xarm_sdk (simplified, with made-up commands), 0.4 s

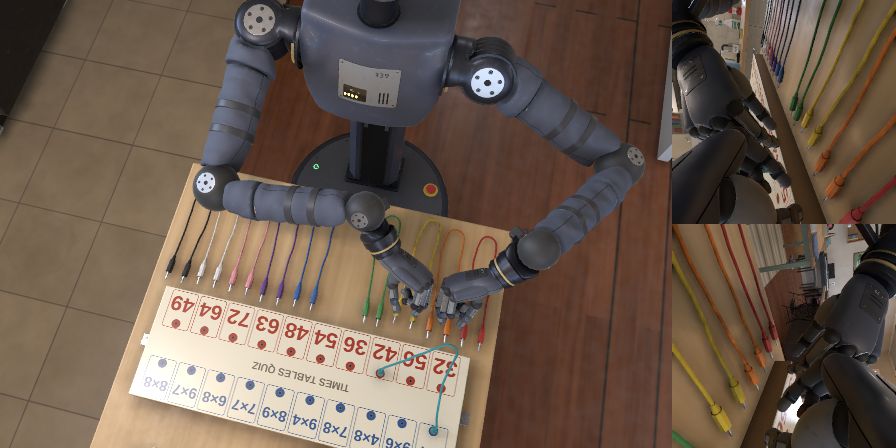R 524 166 65, 67 4 -74, 1 100 6, 9, tips 15 30 125, 15 64 125, 7 44 74, -10 40 66, -21 40 60. L 526 256 64, 66 -3 -75, -2 100 -6, 8, tips 15 -30 125, 15 -64 126, 7 -43 74, -10 -40 66, -22 -39 59. Base. Camera 854 121 1291, -36 -10 -93, -23 97 -1
right.set_servo_cartesian([523.6, 165.7, 65.3, 175.6, 41.7, 176.5])
right.set_gripper_position(76)
right.move_thumb(15.2, 30.1, 124.7)
right.move_index(15.1, 63.8, 125.5)
right.move_middle(6.6, 43.6, 73.6)
right.move_ring(-9.6, 40.3, 65.9)
right.move_little(-21.0, 39.5, 59.6)
left.set_servo_cartesian([525.7, 255.6, 64.2, -175.4, 41.5, -176.0])
left.set_gripper_position(72)
left.move_thumb(14.9, -30.4, 124.7)
left.move_index(15.4, -63.7, 125.5)
left.move_middle(6.7, -43.4, 73.9)
left.move_ring(-9.7, -39.9, 66.4)
left.move_little(-21.5, -38.7, 59.1)
base.move(0.0, 0.0, 0.0)

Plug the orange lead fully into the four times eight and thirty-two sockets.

right.set_servo_cartesian([523.3, 166.5, 56.7, 175.7, 41.9, 177.1])
right.set_gripper_position(71)
right.move_thumb(15.4, 30.2, 124.7)
right.move_index(14.8, 63.5, 125.4)
right.move_middle(6.5, 43.7, 73.8)
right.move_ring(-9.7, 40.2, 65.4)
right.move_little(-20.8, 39.5, 59.6)
left.set_servo_cartesian([525.2, 254.6, 55.3, -175.8, 42.0, -176.7])
left.set_gripper_position(74)
left.move_thumb(14.9, -30.5, 124.7)
left.move_index(14.9, -64.3, 125.4)
left.move_middle(6.6, -43.2, 73.5)
left.move_ring(-9.8, -39.9, 65.8)
left.move_little(-21.1, -38.6, 58.9)
